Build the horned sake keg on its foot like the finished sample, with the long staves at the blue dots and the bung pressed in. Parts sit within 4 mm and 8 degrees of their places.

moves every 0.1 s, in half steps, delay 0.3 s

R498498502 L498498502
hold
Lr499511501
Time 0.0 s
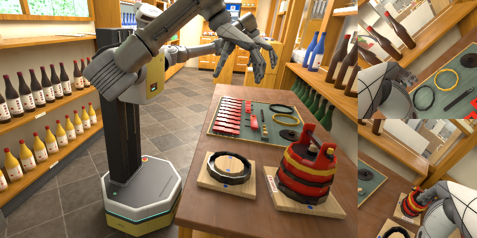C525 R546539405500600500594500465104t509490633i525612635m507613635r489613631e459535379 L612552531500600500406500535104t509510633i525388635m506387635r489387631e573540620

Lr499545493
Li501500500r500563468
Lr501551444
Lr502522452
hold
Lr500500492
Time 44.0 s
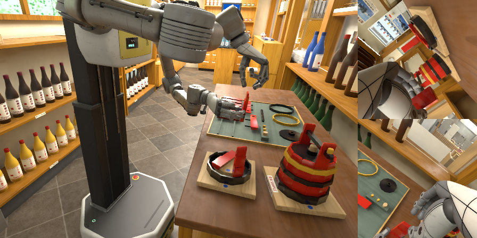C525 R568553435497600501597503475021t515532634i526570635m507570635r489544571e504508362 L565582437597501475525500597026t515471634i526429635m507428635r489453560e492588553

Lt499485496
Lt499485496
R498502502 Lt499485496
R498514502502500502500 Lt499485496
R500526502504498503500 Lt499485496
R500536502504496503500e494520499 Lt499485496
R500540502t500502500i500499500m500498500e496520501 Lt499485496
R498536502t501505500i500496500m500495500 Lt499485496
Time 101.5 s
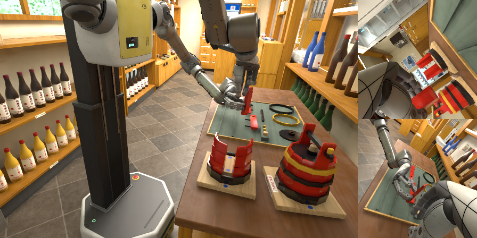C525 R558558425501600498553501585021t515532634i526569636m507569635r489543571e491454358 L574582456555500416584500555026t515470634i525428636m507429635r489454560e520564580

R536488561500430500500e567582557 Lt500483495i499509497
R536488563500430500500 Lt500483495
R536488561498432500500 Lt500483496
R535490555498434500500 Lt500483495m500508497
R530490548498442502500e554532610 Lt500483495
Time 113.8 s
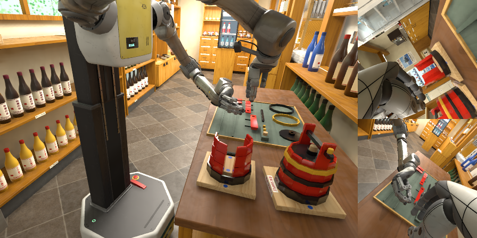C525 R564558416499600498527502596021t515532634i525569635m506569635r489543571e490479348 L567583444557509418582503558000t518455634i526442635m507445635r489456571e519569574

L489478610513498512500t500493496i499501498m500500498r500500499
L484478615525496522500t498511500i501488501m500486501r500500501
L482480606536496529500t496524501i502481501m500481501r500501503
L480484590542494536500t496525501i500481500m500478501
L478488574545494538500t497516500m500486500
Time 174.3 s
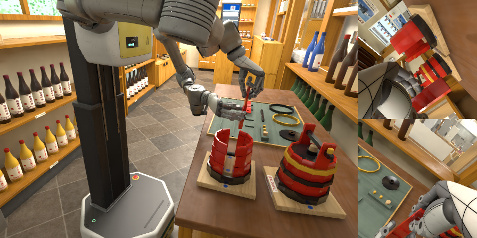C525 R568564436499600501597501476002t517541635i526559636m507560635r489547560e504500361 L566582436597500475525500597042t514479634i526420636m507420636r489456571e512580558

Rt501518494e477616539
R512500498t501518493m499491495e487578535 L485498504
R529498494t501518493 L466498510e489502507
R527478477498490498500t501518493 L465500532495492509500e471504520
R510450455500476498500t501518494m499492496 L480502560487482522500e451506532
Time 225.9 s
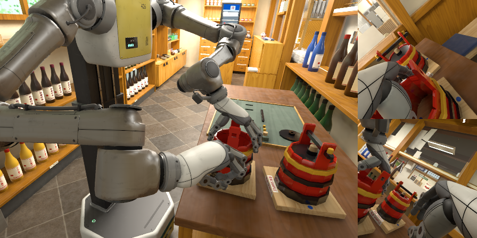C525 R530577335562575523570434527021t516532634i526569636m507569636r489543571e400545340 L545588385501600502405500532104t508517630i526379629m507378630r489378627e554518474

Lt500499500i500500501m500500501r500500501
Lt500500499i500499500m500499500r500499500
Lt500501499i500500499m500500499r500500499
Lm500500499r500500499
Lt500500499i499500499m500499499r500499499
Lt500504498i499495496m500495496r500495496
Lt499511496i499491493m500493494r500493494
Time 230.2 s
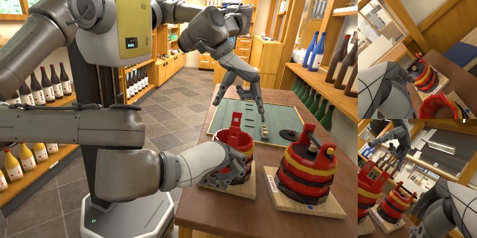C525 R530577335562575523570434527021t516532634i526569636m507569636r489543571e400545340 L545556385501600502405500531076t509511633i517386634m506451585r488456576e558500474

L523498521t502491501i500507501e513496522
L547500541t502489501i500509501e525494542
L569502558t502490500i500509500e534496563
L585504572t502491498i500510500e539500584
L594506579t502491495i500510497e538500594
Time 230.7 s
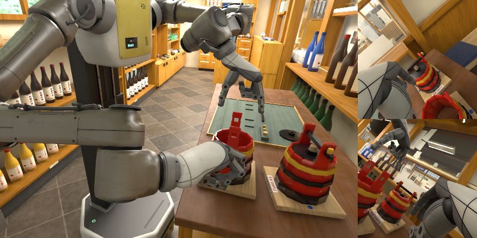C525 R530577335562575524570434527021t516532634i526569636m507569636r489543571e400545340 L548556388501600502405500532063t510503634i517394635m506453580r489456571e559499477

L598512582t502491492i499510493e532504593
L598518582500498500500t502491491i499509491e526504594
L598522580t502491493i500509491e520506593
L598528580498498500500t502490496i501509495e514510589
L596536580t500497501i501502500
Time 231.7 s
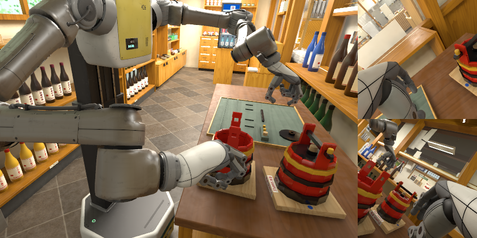C525 R530577335562575523570434527021t516532634i526569636m507569636r489543571e400546340 L599568427500600501405500531019t516474623i518426623m506453579r489456570e572502522

L585568570498498498500t500497499i500503499
L583568570t501486497i502514495m500500497r500500498
L572572562t500499500i500499500m501500500r501500500
L558576548t500501501i499495501m500500501r500500501e490540501
L536570529r500500501e492540487
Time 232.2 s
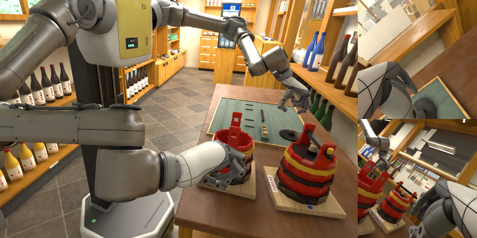C525 R530577335562575523570434527021t516532634i526569636m507569636r489543571e400546340 L622585446500600501405500530021t515476622i517426623m506453580r489457571e571509535

L515558512e492538483
L501538504
L498516502
hold
hold
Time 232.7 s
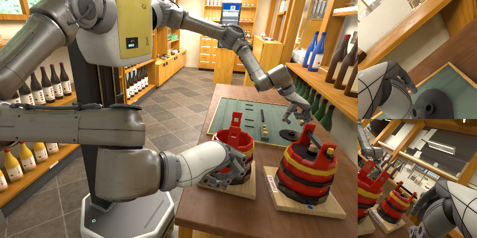C525 R530577335562575523570434527021t516532634i526569636m507569636r489543571e400546341 L634604455500600501405500530020t516475622i517424623m506453580r489457571e569519536

hold
hold
L498500500
hold
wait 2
L499514504498500502500
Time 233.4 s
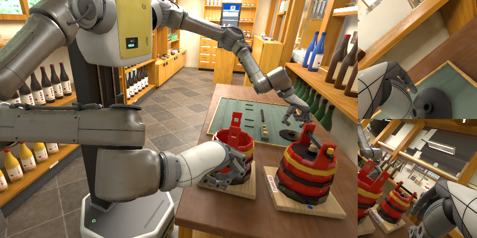C525 R530577335562575523570434527021t516532634i526569636m507569636r489543571e400546341 L634605455501600500405501530020t516475622i517424623m506453580r489457571e568521536

L499528506
L499536506
L499532504
L498526502
L497520504
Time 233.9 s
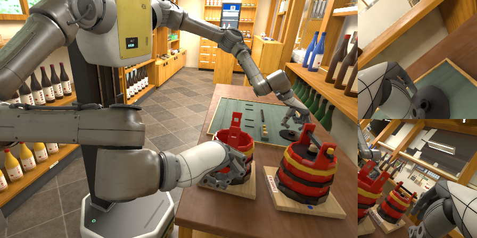C525 R530577335562575523570434527021t516532634i526569636m507569636r489543571e400546341 L634609455500600500405500530020t516475622i517424623m506453580r489457571e568523535

L497512504
hold
hold
Lt500498500i500501500
Lt501495500i501504500
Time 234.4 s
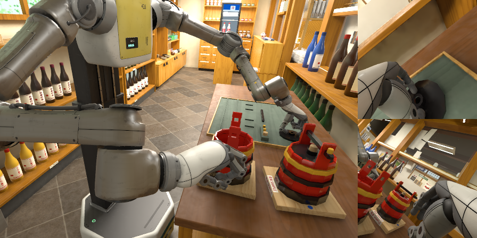C525 R530577335562575523570434527021t516532634i526569636m507569636r489543571e400546341 L634615455500600500405500530020t516475622i517424623m506453580r489457571e566528533

hold
Lt501495500i501504500
Lt501495500i500504500
Lt501495500i500504500
Lt500499500i499500500
Lt500497499i500503499m500500499r500500499
Lt500494498i501507498m500500497r500500497
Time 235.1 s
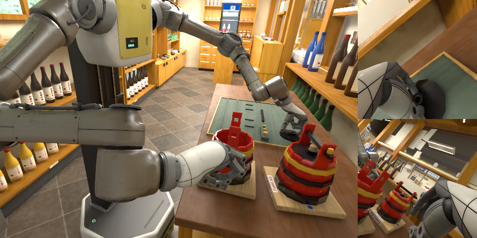C525 R530577335562575523570434527021t516532634i526569636m507569636r489543571e400546341 L634615455500600500405500530011t517468622i518428623m506453580r489457571e566528533

Lt501492497i502509496m500500496r500500497
Lt500492498i501508497r500500497
Lt500491498i501508497m500500497r500500497
Lt500491498m500500497r500500497
Lt500491497m500500497r500500497
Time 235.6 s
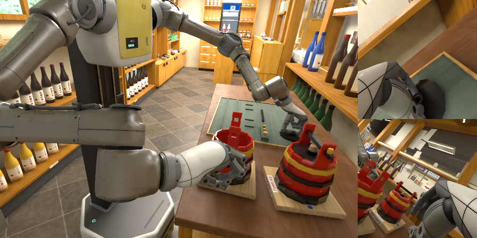C525 R530577335562575523570434527021t516532634i526569636m507569636r489543571e400546341 L634615455500600500405500530009t517467622i518430623m507453577r489457569e566528533

Lt500491497m500500497r500499497
Lt500491497m500500497r500499497
Lt500491498m500500497r500499497
Lt500491498m500500497r500499498
L498496502t500491498m500499498
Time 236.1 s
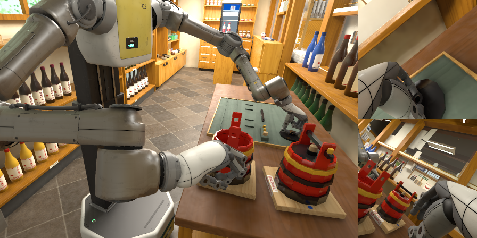C525 R530577335562575523570434527021t516532634i526569636m507569636r489543571e400546341 L634615455500600500405500530008t517466622i518430623m507453573r489456564e566528533

L498482502t500491497m500499498r500499499
L496462499t500491497m500499499r500499499
L487440492t500491497e511462508
L476428487t500492497e513452510
L466420481t500492498e513452506
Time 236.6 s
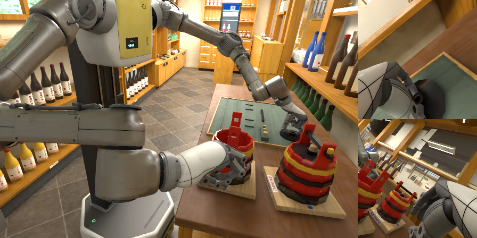C525 R530577335562575523570434527021t516532634i526569636m507569636r489543571e400546341 L633613455500600500405500530009t517466622i518430623m507452568r489454561e567527534

L464420479t500492498e512454504
L463418477500500502500t500492498e510454501
L463418477t500491497e508456501
L459418476t500491497e509456495
L455422476t500492497e507460493
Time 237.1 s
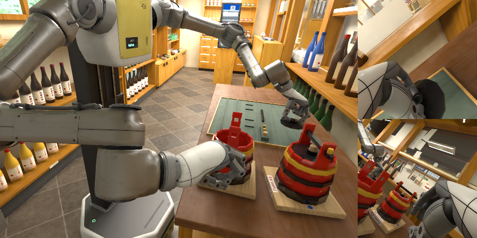C525 R530577335562575523570434527021t516532634i526569636m507569636r489543571e400546341 L627595451501600499404501530009t517466622i518430623m507452568r489454560e570515537

L449426471t500492498e506464487
L446430468t500492498i502509497e507464479
L440438464t500492498e505468475
L435444461t499491497e507470467
L429450458t500491497
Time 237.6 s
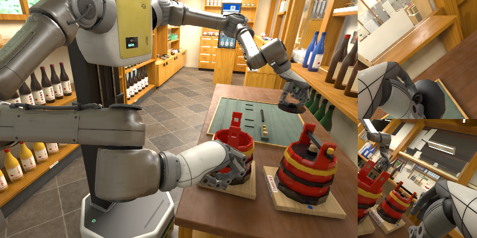C525 R530577335562575523570434527021t516532634i526569636m507569636r489543571e400545341 L616575444500600499404501529009t517466622i518430623m507452568r489454560e571504538

L425460458t500492498
L424464453t500492498
L420474453t500492498
L420482451t500491497
L420488449t500491497e497498433
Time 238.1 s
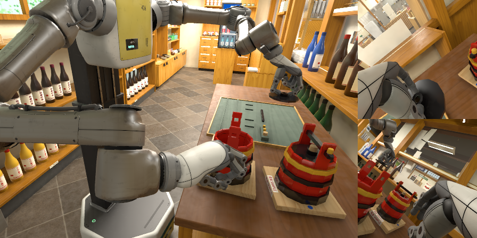C525 R530577335562575523570434527021t516532634i526569636m507569636r489543571e400546340 L599561433500600499404501529009t517466622i519430623m507452568r489454560e573497530

L420494449t500491498e494500427
L422500449t500492498e490506424
L424500449500502500500t500492498e488510428
L426502450t500491497e484506423
L433500446t500491497
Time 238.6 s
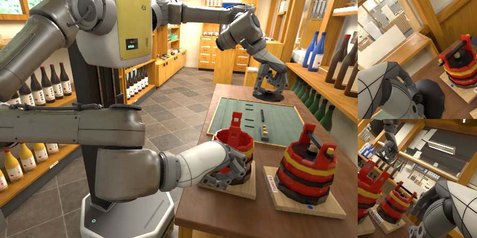C525 R530577335562575523570434527021t516532634i526569636m507569636r489543571e400546340 L578557419500600499404500529009t517466622i519430623m507452568r489454560e572497515

L439500445500500500500t500491497
L445500442t500491498
L451500441t500492498
L453502441t500491498
L457504446t500491497e468502435
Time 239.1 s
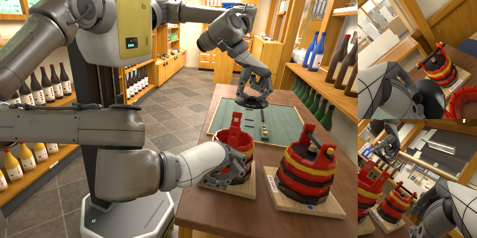C525 R530577335562575523570434527021t516532634i526569636m507569636r489543571e400546340 L559558404500600500405500530009t517466622i519430623m507452568r489454560e568498495

L465512461t500491497
L477516477t500491497
L489512492t500491497
Lt500491498
Lt500492498
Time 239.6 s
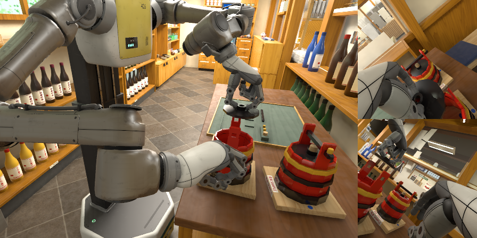C525 R530577335562575523570434527021t516532634i526569636m507569636r489543571e400545340 L548559389500600500405500530009t517466622i519430623m507452568r489454560e560500478

L497498504t500491498
Lt500491497
L498498502500500498500t500491497
L499500504t500491497
L497504510498498500500t500491497
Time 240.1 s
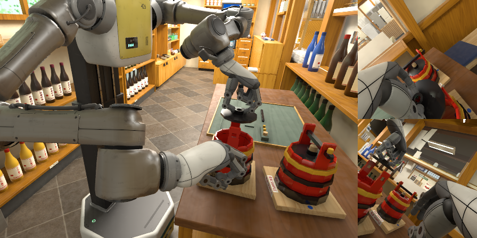C525 R530577335562575523570434527021t516532634i526569636m507569636r489543571e400545340 L547561388500600500405500530009t517466622i519430623m507452568r489454560e559502477

L497510510t500491498
L497514508t500492498
L497518504t500491498
L497522504t500491497
L499530504t500491497
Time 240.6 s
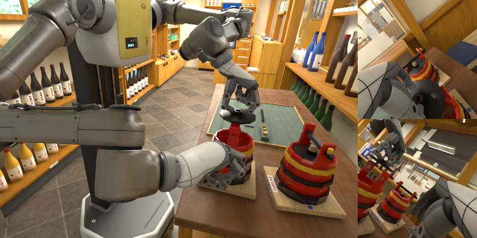C525 R530577335562575523570434527021t516532634i526569636m507569636r489543571e400545340 L546563388501600499404501529009t517466622i519430623m507452568r489454560e559503477

L500546502t500491497
L500554502t500491497e492530497
L497550504t500491497e491526493
L499538504t500491498e493520495
L497526504t500492498
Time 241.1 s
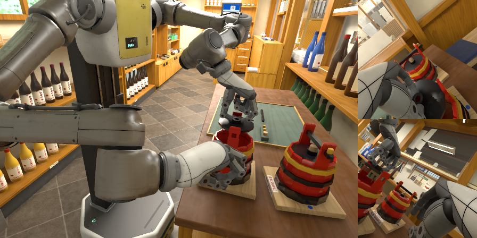C525 R530577335562575523570434527021t516532634i526569636m507569636r489543571e400545340 L546571388501600499404501529009t517466622i519430623m507452568r489454560e558508477

L499520504t500492498
L500520502t500491497
L500516502t500491497
Lt500491497
Lt500491497
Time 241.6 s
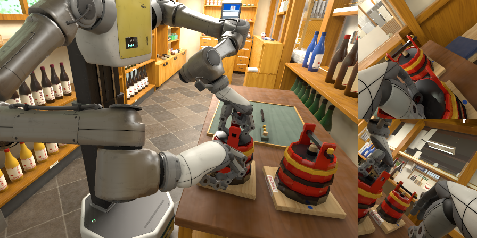C525 R530577335562575523570434527021t516532634i526569636m507569636r489543571e400545340 L546581389501600499404501529009t517466622i519430623m507452568r489454560e557513477

Lt500492498
Lt500492498
Lt500492498
Lt500491498
L499500504t500491497
Lt500491497
Lt500491497
Lt500492498
Lt500492498
Lt500494498i500506498
Lt500498499i500502499
Lt500501500i501500500
Li501499500
Li500499500
Lt500501500i499499500
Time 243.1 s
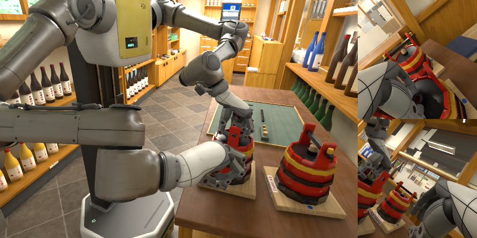C525 R530577335562575523570434527021t516532634i526569636m507569636r489543571e400545340 L546583389501600499404501529011t517468622i519430623m507452568r489454560e557515477

Lt499503500i499497500
Lt499506500i499495500m500501504r500501503
Lt499507500i499494501m500501507r500502506
Lt499506500i499495501m500502508r500503507
Lm500500507r500501506
Lt500501500i499499500m500500506r500500505
L499496504t500497500i500502500m500499503
